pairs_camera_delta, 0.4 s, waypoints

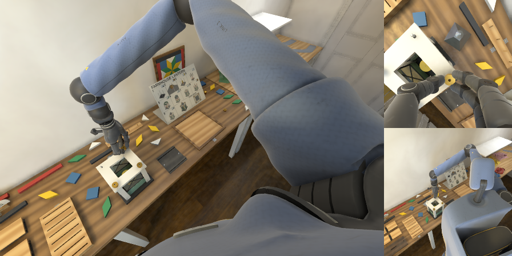R -347 99 804, 1 64 77, -7 -77 64, 12, tips 0 -18 176, 15 18 178, -15 16 177. Base. Camera 901, 0 -64 -77

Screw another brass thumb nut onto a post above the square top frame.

position x=+0 y=+2 z=+2 grip=-12 thumb thumb_x=+0 thumb_y=+12 thumb_z=-5 index index_x=+0 index_y=-12 index_z=-5 middle middle_x=+0 middle_y=-9 middle_z=-3 | base forward=+0 left=+0 turn_left=+0.0
